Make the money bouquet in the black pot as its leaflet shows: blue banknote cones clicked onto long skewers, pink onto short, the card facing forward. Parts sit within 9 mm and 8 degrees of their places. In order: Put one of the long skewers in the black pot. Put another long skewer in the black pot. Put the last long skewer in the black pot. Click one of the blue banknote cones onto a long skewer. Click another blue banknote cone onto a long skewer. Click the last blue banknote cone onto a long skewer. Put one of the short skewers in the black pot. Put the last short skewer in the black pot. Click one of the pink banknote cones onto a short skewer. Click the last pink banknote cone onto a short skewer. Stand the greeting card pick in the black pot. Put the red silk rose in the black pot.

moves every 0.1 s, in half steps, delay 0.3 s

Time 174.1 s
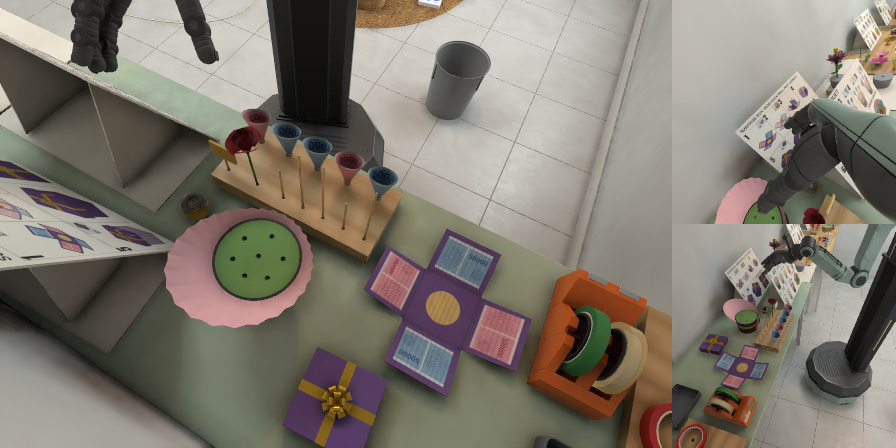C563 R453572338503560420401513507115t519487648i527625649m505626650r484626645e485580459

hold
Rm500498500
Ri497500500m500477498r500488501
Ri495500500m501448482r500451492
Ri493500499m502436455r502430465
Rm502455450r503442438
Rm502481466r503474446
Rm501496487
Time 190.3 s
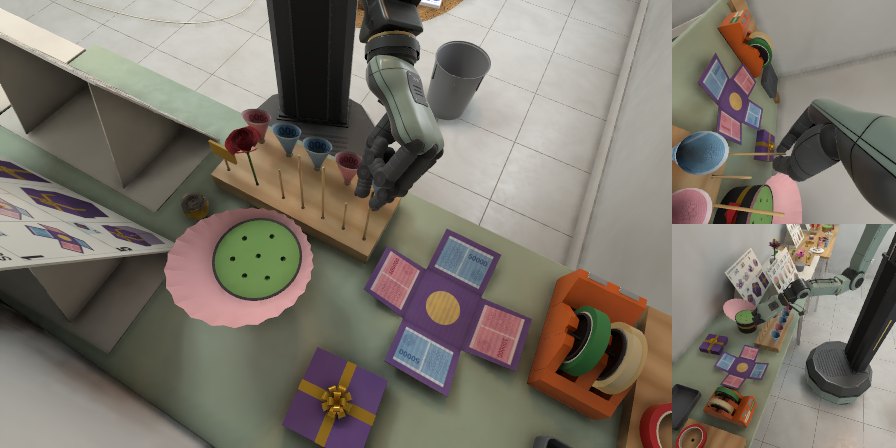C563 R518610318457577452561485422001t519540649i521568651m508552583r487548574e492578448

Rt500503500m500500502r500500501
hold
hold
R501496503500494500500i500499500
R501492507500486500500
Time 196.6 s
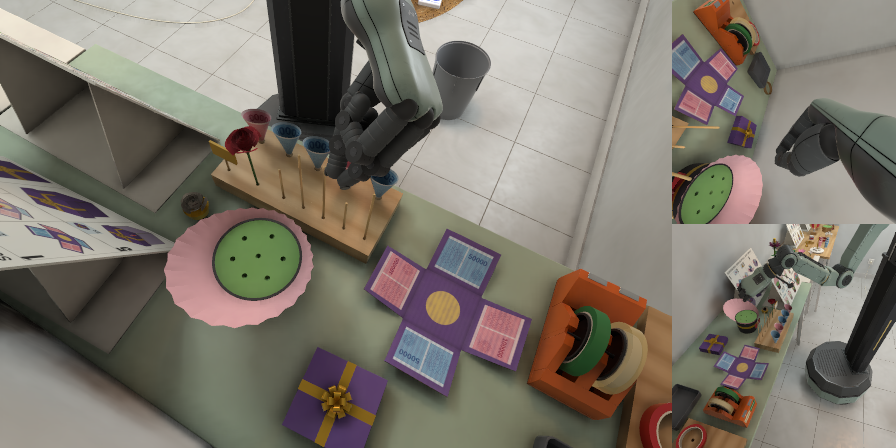C563 R505582306450577460563500422000t518549648i522563650m508553581r487550572e495571429

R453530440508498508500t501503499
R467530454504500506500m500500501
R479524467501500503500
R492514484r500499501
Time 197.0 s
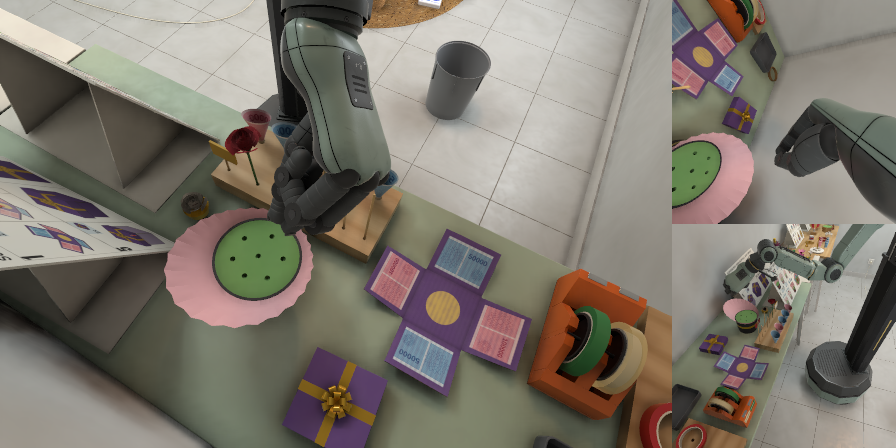C563 R492584292445576466563510423000t518548648i523562650m508553581r487550572e492564414

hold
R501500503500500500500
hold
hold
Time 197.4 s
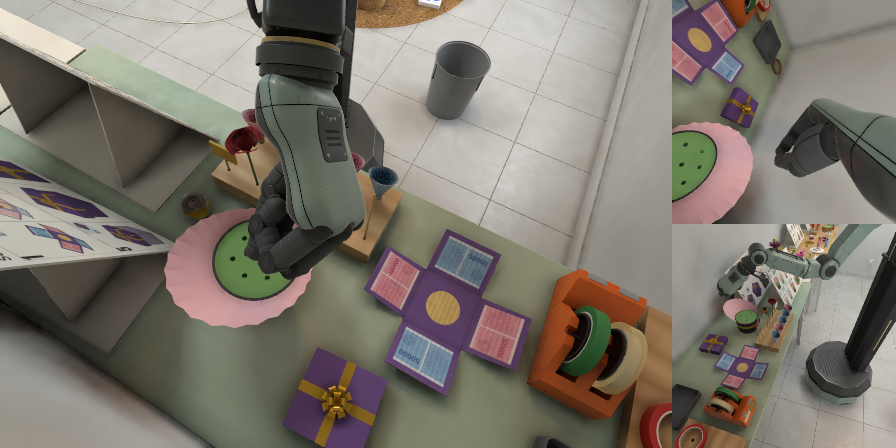C563 R488588286444576467563513423000t518547648i523562650m508553582r487550573e491560408

R513506516499494497500t501503499i501498499
R528512537496486494500t501500499i500501500m500500502r500500501
R540516555492480492500t501495499i499509501m500500505r500499504
R550520568491474490500t501492500i498517502m500500507r500499506
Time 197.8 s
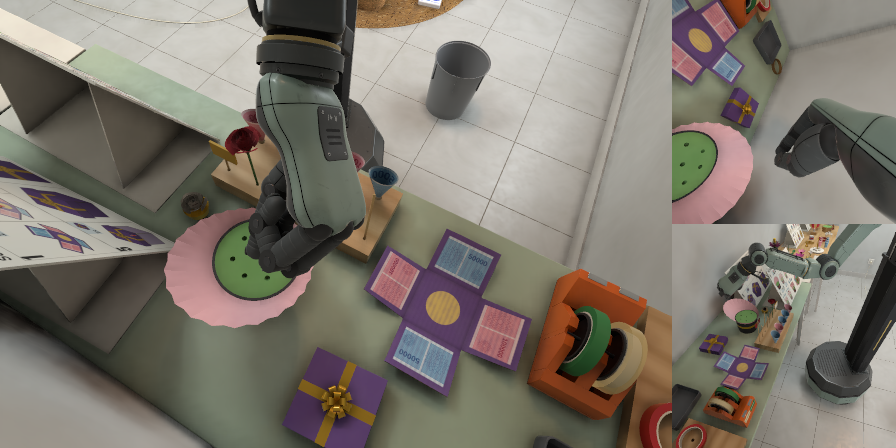C563 R488588286444576467563513423000t518547648i523562650m508553582r487549573e491560408

R557524578492470488500i498513500
R560526581493470486500
R562526582493470486500t500499500
R560526581491470485500
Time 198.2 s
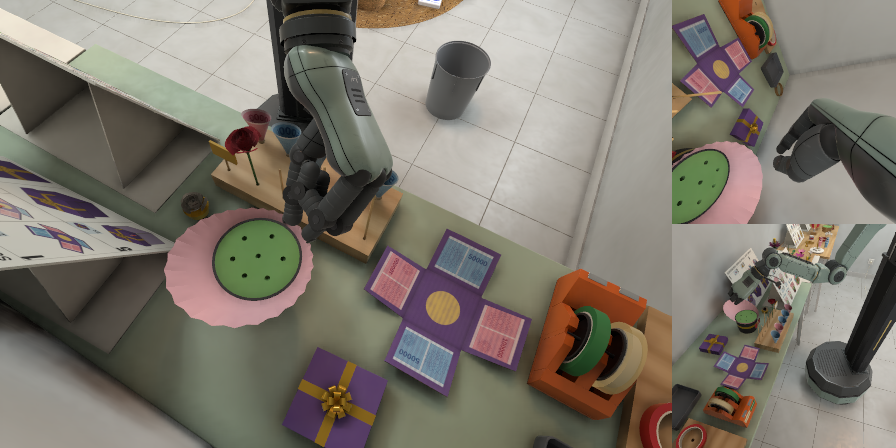C563 R498592299456577454576504435002t519541648i522571652m508553588r487548578e490568421

R557524576493470486500
R551522566494474489500
R540518551495480491500
R527514535497486492500t500501500
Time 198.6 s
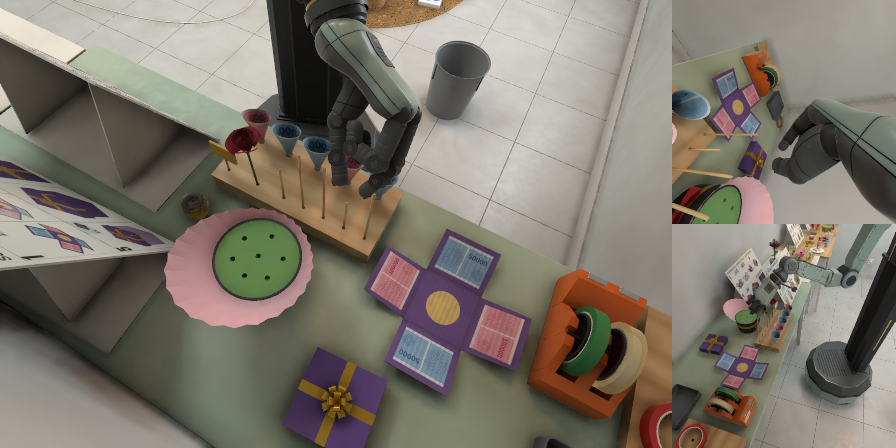C563 R512597317476577441588492454006t519539648i521574650m508553590r487548579e488576441

R515508517
hold
hold
hold
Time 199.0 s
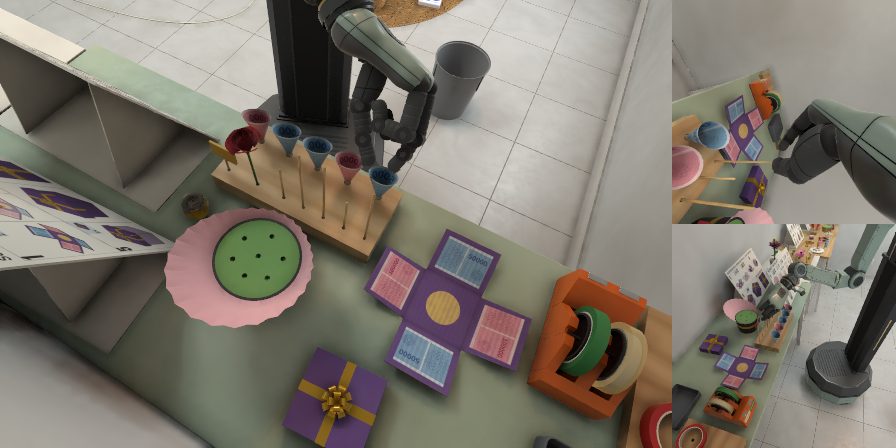C563 R521601327489576436593486467005t519539648i521574650m508553590r487548579e487579452

R502504496500508500500
R503508493498518499500
R504512491500526500500
R503512488500530500500
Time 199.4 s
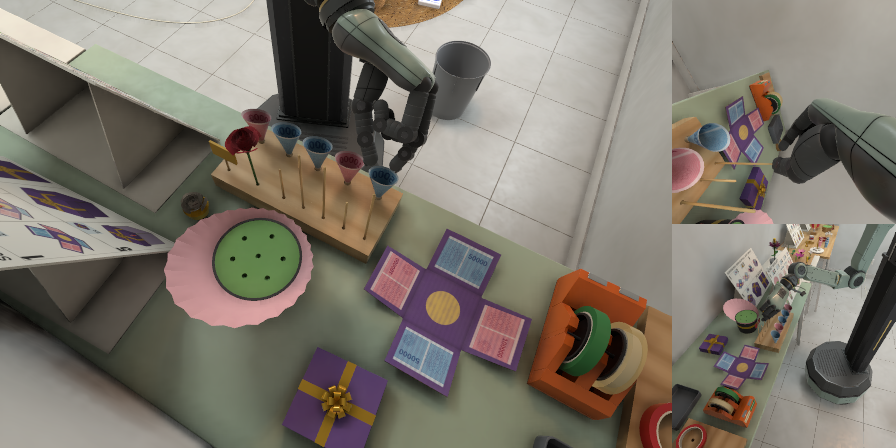C563 R521601326488576436593485466005t519540648i521574650m508553590r487548579e487579452

R503514486500532500500
R506514485500532500500
R506512485497532501500
R503512486497530501500
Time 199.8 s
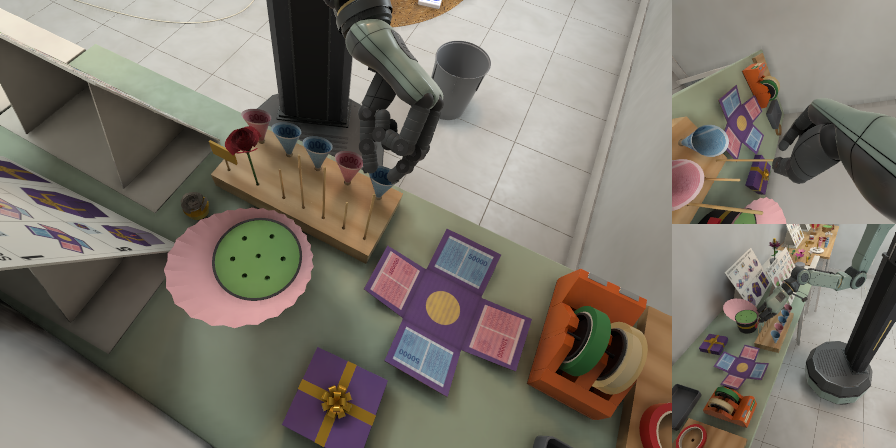C563 R521603324476576440584485448005t519540648i521574650m508553590r487548579e488579453

R499514487500524500500
R495516487500518500500
R492518488500514500500
R491516490500510500500
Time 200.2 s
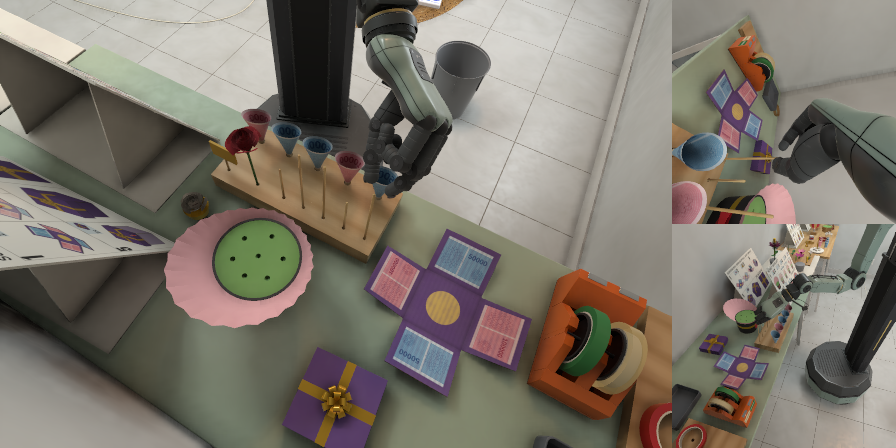C563 R521606321463576447570485430005t519540648i521574650m508553590r487548579e491578451

R494510493499506502500
hold
hold
hold
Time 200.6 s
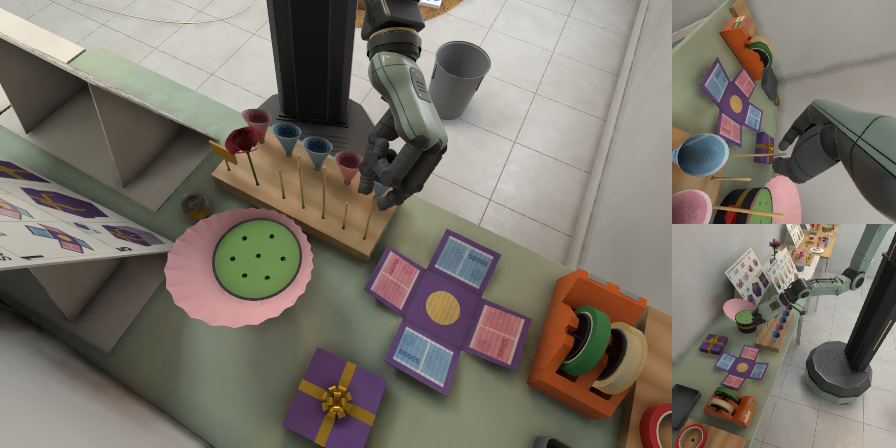C563 R519610319458576451562485423005t519540648i521574650m508553590r487548579e492578448

R501500498
R502500496
hold
hold
hold
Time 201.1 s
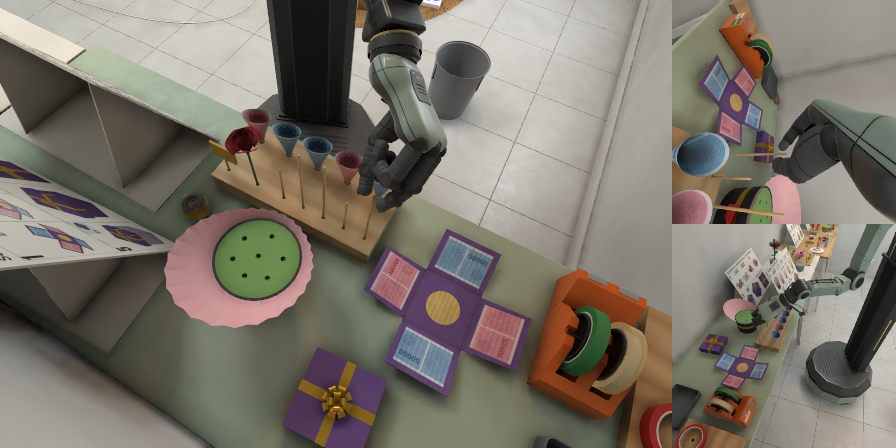C563 R519610318457576451562485423005t519540648i521574650m508553590r487548579e493578448

Rt500502500i500498500
Rt500503500i500497500
Ri500497500
Rt500503500i500496500
Rt500503500
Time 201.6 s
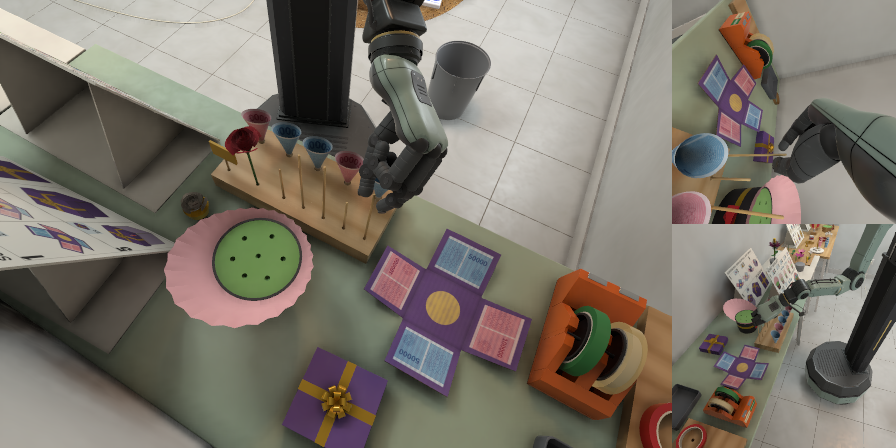C563 R519610318457576451562485423003t519541648i521573650m508553590r487548579e493578448

Ri501496500
Rt500503500i501496500
Rt500503500i501496500
Ri500495500
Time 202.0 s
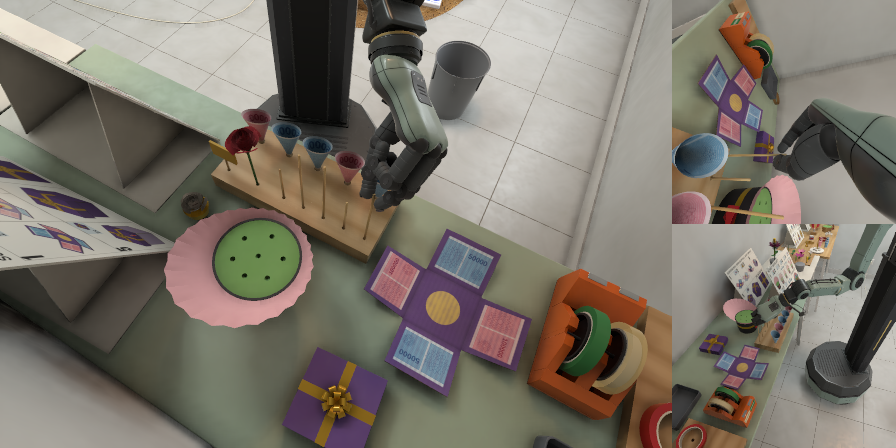C563 R519610318457576451562485423000t520544648i522569650m508553590r487548579e493578448

Rt500501500i500497499
Rt501503499i501495498m500500497r500501497
Ri501496498m500499496r500500496
Rt501509498i501496499
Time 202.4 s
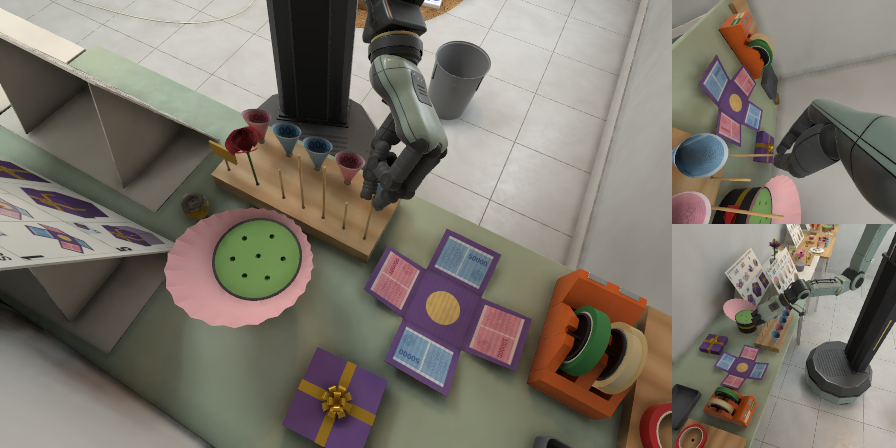C563 R519610318457576451562485423000t519546649i522566651m508553590r487548579e493578448

Rt501509498i500497499m500500496r500500497
Rt501508498i500498499m500500496r500501497
hold
hold
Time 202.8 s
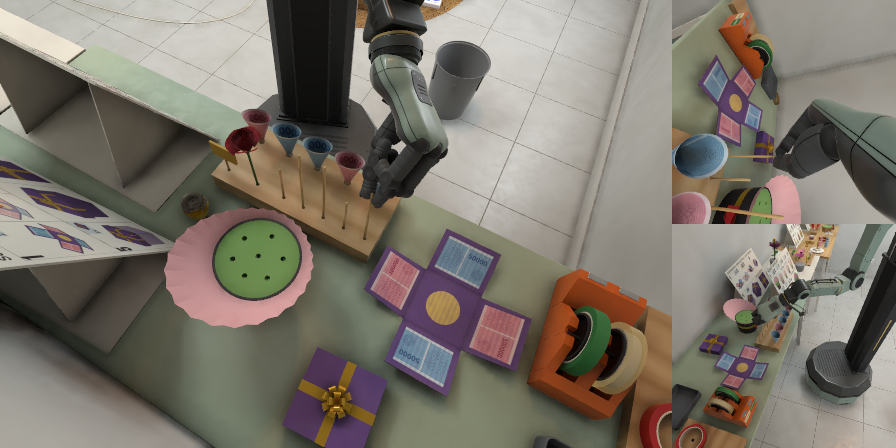C563 R520610318457576451562485423000t519545649i523562650m508552586r487548576e493578448

Rt501504499i500499500
Rt500501500i500501500m500500501r500500501
Rt501500500i500501500
Rt500499500i500501500
Ri499503501
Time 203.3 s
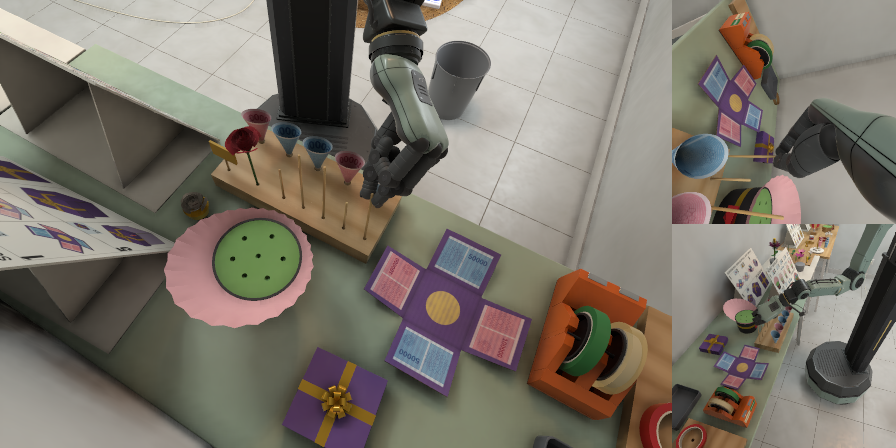C563 R520610318457576451562485423000t519545649i523562650m508552582r487549573e493578448

Rt500500499i499504501
Rt501496499i499508501
Rt500492499i498514499m500500503r500499503
Rt500493500i498516499m500500505r500499504
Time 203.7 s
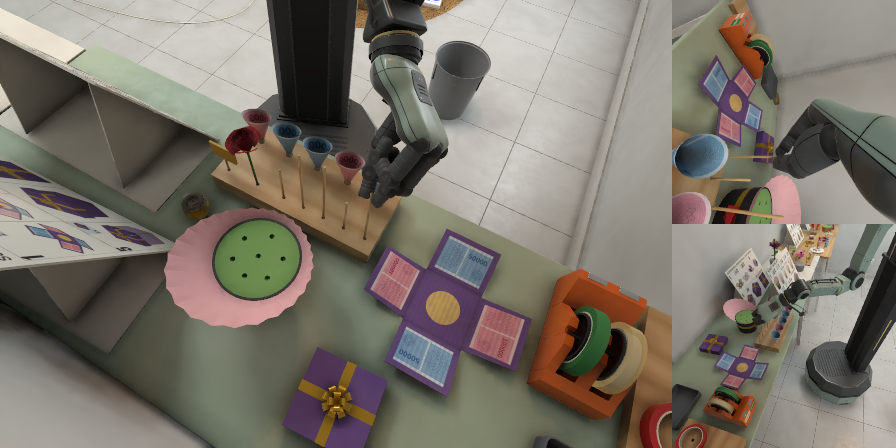C563 R520610318457576451562485423000t519542650i523562650m508552583r487549574e493578448

Rt500498500i499507498m500500505r500499504
Rt500502500i500499500r500500503
Rt500503500
Rt500503500
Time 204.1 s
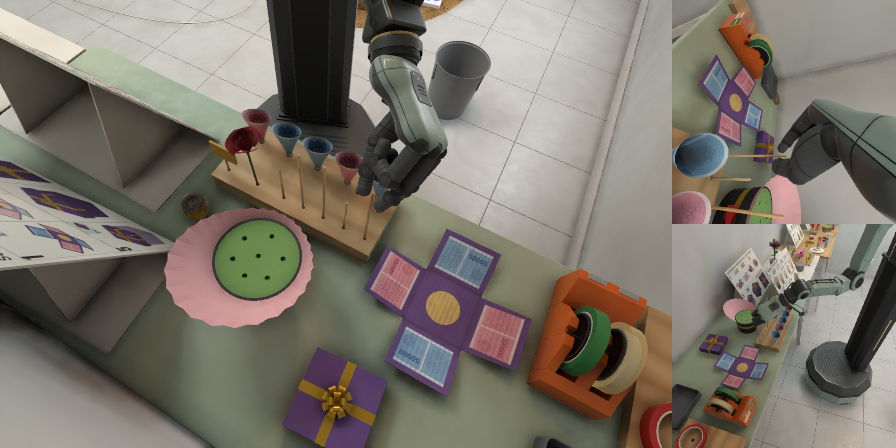C563 R519610318457576451562485423007t519536648i521573650m508552586r487548576e493578448

Rm500500501
hold
hold
R500496504500494500500
